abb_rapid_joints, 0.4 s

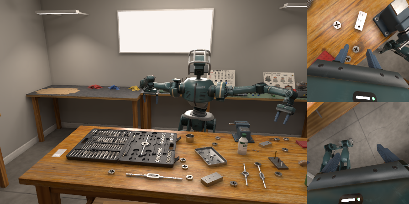R joints 133 88 -108 126 107 -109 41, 301 -368 175, 0 1 -100, 0 -100 -1, 110. L joints 34 103 -36 63 124 -85 109, 341 667 152, 35 -25 -90, -59 -80 0, 54. Torso joints 387. Base. Camera 2055 401 756, -88 -37 -29, -39 92 -1
T_ROB_R: MoveAbsJ [133.5,88.1,-107.9,126.1,107.2,-109.3,40.8], vmax, fine, tool0;
T_ROB_R: g_MoveTo 110.0;
T_ROB_L: MoveAbsJ [33.8,102.7,-36.1,62.5,124.3,-84.7,108.6], vmax, fine, tool0;
T_ROB_L: g_MoveTo 53.5;
Set_torso [386.7];
Set_base [0.0,0.0,0.0];

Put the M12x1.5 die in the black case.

T_ROB_L: MoveAbsJ [39.0,110.1,-55.1,74.3,133.9,-64.2,120.7], vmax, fine, tool0;
